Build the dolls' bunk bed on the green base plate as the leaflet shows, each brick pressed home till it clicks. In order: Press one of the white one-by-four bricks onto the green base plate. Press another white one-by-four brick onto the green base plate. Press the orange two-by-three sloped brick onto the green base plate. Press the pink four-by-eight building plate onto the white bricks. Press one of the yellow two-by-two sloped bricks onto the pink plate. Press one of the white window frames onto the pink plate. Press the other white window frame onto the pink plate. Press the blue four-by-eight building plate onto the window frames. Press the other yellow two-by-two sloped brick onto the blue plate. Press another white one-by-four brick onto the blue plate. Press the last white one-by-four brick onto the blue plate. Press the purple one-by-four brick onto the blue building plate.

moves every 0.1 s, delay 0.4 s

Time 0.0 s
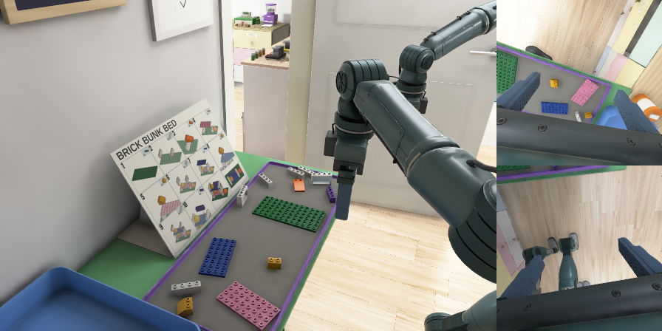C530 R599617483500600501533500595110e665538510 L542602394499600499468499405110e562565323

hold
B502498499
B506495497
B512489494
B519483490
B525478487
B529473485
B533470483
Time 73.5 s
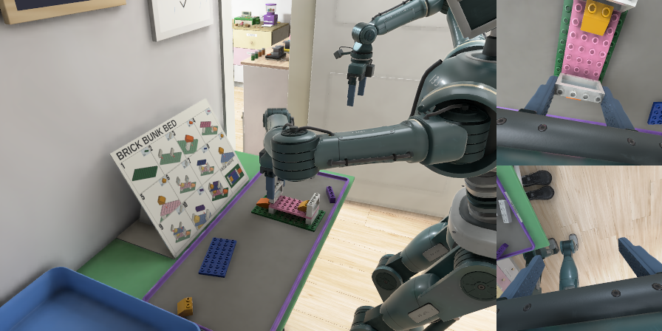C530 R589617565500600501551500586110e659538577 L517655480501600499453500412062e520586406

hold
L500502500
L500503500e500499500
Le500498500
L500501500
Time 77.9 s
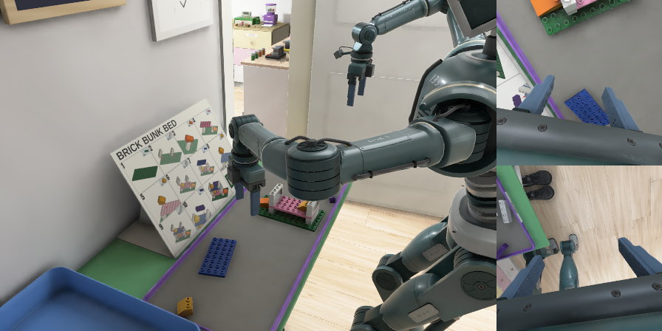C530 R589617565500600501551500586110e659538577 L495649453501600501553500415071e525583384

L488505485500481500500
L489505485500481500500
L489506485500481501500
L489507485500481501500
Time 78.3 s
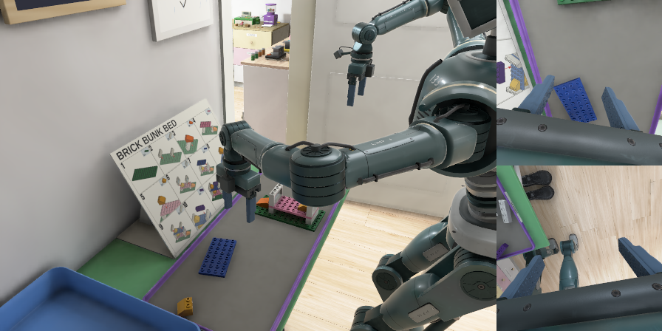C530 R589617565500600501551500586110e659538577 L490650446501600500575500433071e526584381

L488508484500482500500
L487511483500483500500
L486515482500485500500e501501498
L489518486499491500500
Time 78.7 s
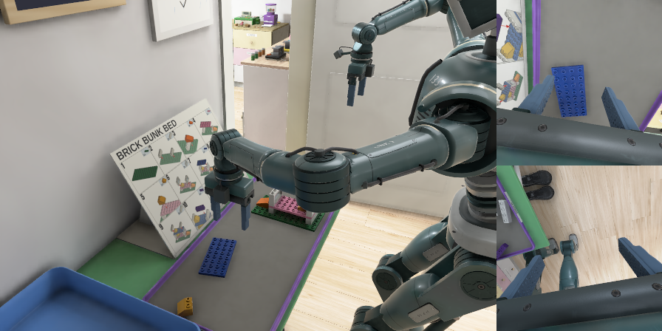C530 R589617565500600501551500586110e659538577 L485653440500600501590500457071e527585379

L493516492
L498510497
L500503499
hold
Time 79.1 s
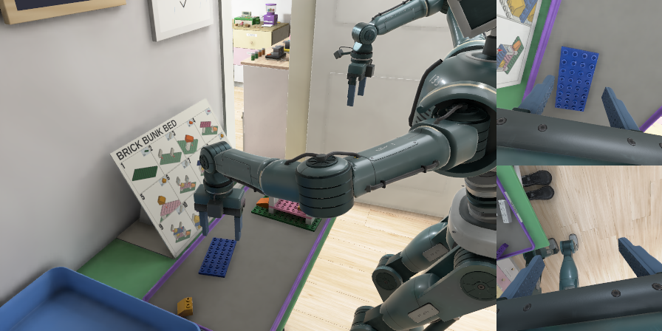C530 R589617565500600501551500586110e659538577 L479658433500600501598500480071e528586378

hold
L500507500
L501514501
L501518501500501500500
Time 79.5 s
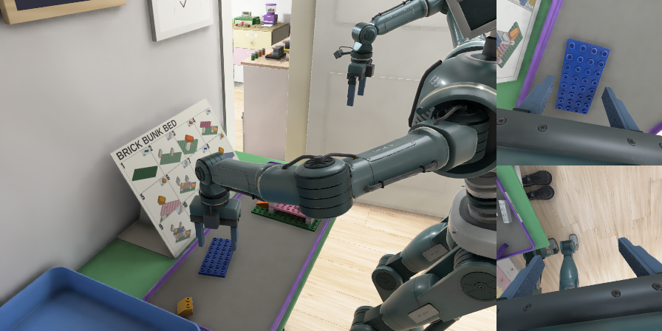C530 R589617565500600501551500586110e659538577 L479662432500600500598500481071e528587378

L500516501
L500510500
L500504500
hold
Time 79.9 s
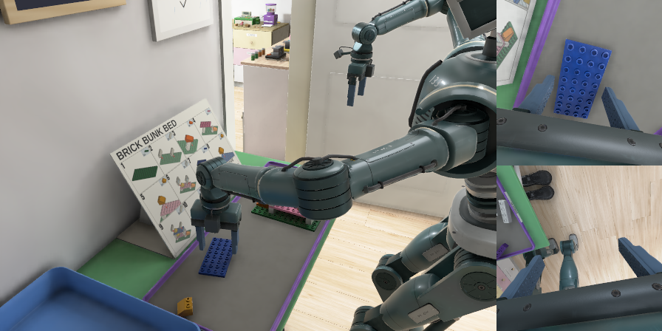C530 R589617565500600501551500586110e659538577 L479667432500600500598500480071e527588379

L500500500500500500481
hold
hold
hold
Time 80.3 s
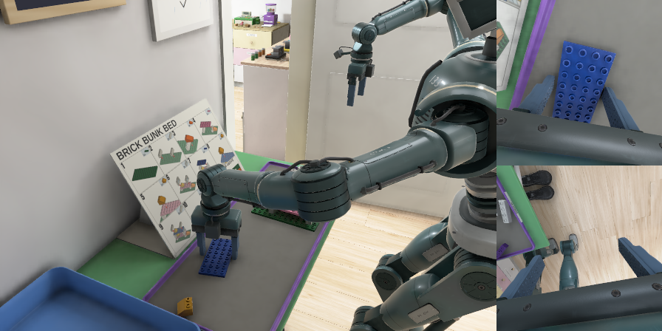C530 R589617565500600501551500586110e659538577 L479669432500600500598500480071e527589380

hold
hold
L501492501500499500500
L502483502500498500500
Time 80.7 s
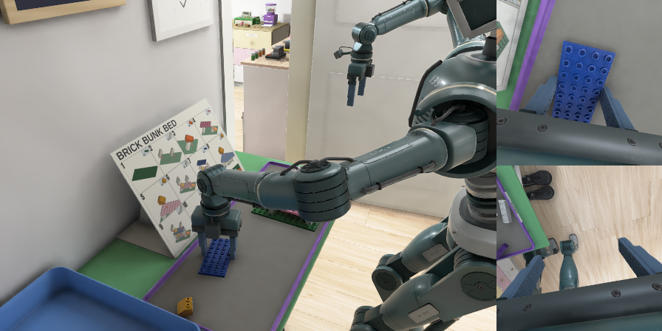C530 R589617565500600501551500586110e659538577 L479669432500600500598500480062e527589380

L506476506501494500500
L512474511501490500500
L516476514500485500500
L518479516500482499500
L519484517500482499500
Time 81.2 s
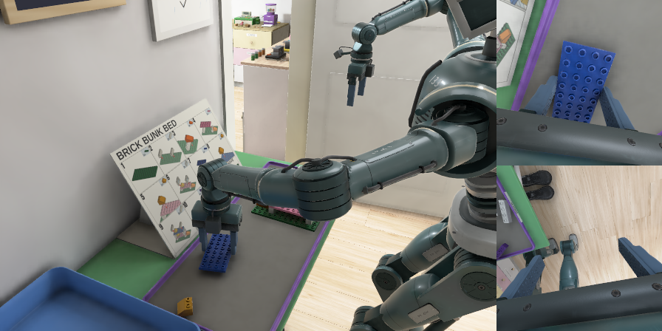C530 R589617565500600501551500586110e659538577 L480663433500600501599500484062e528587378

L520487519500482500500
L522489520500481500500
L522489520500481499500
L522490519500482499500e496494507
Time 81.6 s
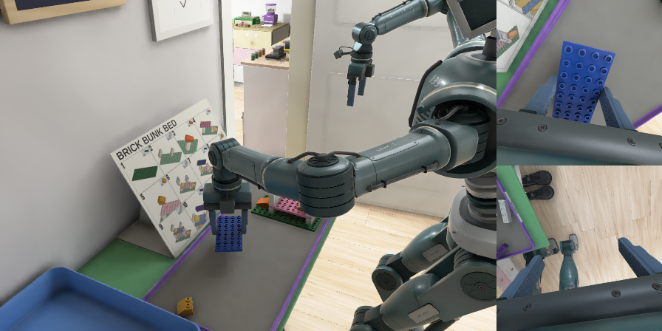C530 R589617565500600501551500586110e659538577 L487654439500600501600500508062e528585377

L522492520500481500500
L523493520500481500500
L523494520501481500500
L522495520500481500500
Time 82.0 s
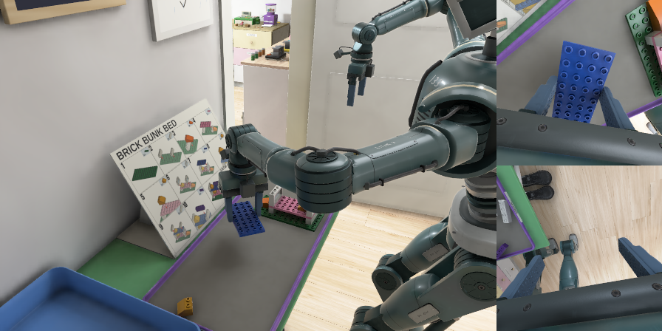C530 R589617565500600501551500586110e659538577 L497650448500600501594500535062e527583379

L522496520500481499500
L523496521500481499500
L524497520500482500500
L524498521500482500500
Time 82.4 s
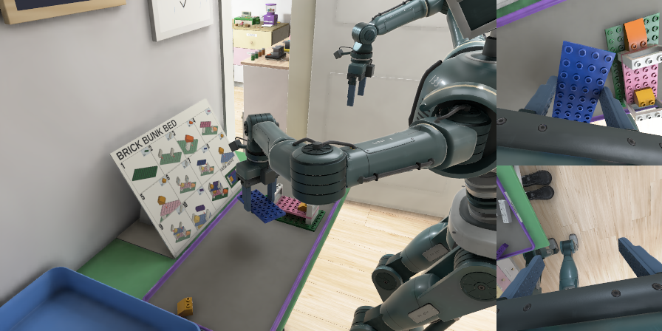C530 R589617565500600501551500586110e659538577 L507647456499600501580500560062e525582383

L524499521500482500500
L526501523500485500500e493498521
L525504523501490500500
L519507517500495499500
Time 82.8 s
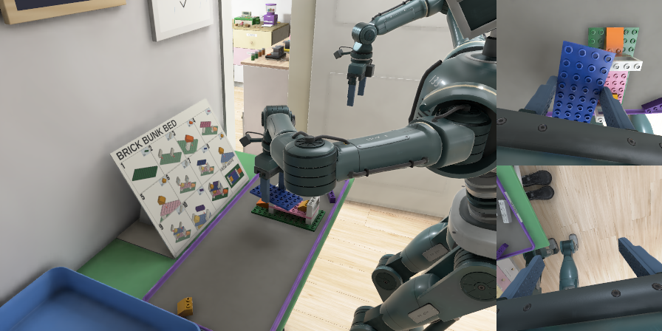C530 R589617565500600501551500586110e659538577 L517646465499600501561500579062e523582390

L511510509500498499500
L504508503
L501503501
hold
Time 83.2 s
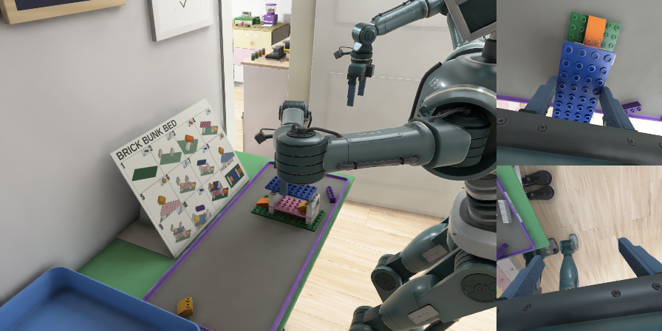C530 R589617565500600501551500586110e660539577 L527647473499600501548500588062e520583399

hold
L500502500
L500504499
hold
hold
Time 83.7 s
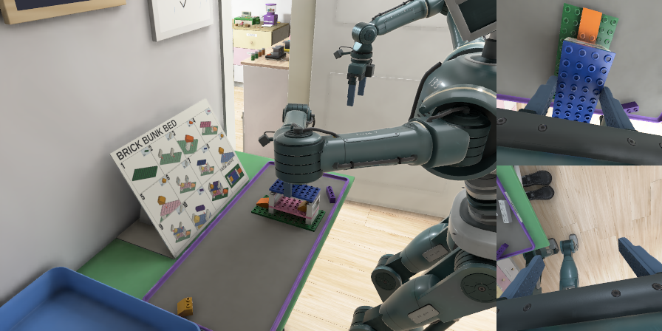C530 R589617565500600501551500586110e660539577 L528649474499600501547500588062e520584400

L500500500
hold
hold
L499501500
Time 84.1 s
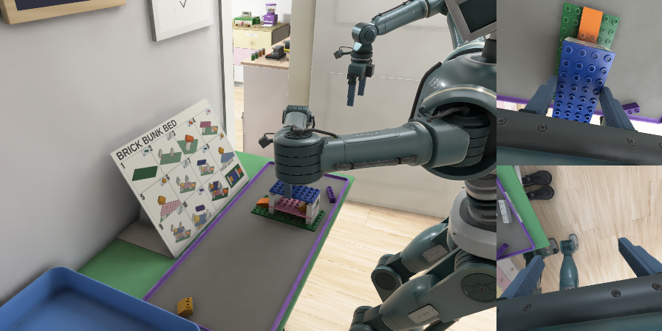C530 R589617565500600501551500586110e660539577 L528650474499600501547500588062e520584400

hold
L500501499
hold
L500500500
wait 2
L500501500
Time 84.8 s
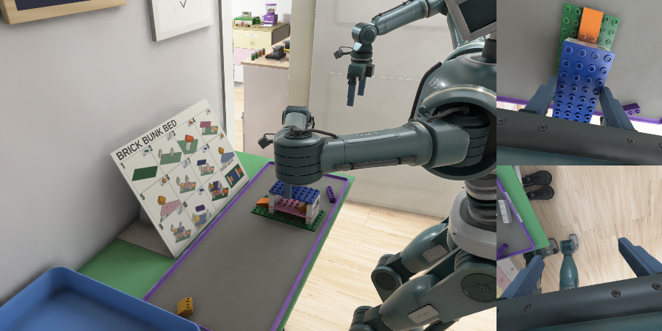C530 R589617565500600501551500586110e660539577 L528651474499600501547500588062e520585399

L500502500
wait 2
L500503500
L500506500
L500509500
